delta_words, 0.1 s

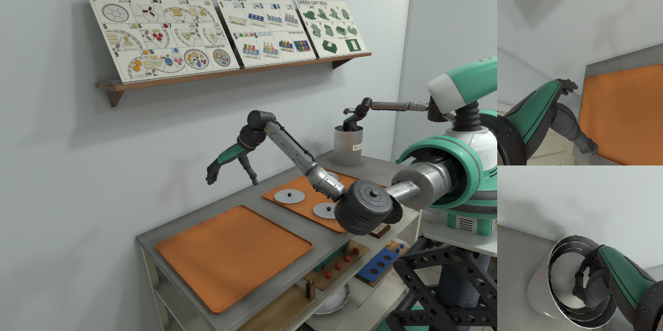R 537 500 1602, -2 100 3, -28 -3 96, 3, tips 17 34 106, 18 59 108, 6 45 62, -10 43 56, -22 42 51. L -73 371 804, -1 100 0, 95 1 -31, 96, tips 15 21 118, 21 -114 119, 4 -115 120, -12 -115 117, -28 -112 97. Base. Camera 664, -3 37 93, 100 7 0

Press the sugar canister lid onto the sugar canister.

R down 1 open 1t500498500i500501500m500500500r500500500l500500500 L right 0 close 1t500500500i500500500m500500501r500500500l500499500
